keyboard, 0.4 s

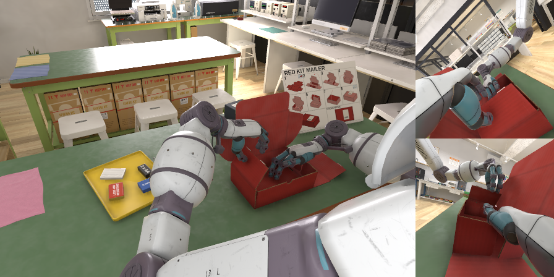R 297 686 819, -39 84 -37, -90 -44 -5, 0, tips 71 128 91, 30 112 155, 6 123 157. L 144 535 774, 27 92 26, -87 36 -35, 43, tips 21 -27 153, 30 -90 154, 6 -91 154. Base. Camera 685, 0 53 85, 100 1 0

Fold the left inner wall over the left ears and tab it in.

L> d36 f33 w17 k1 j2 x1
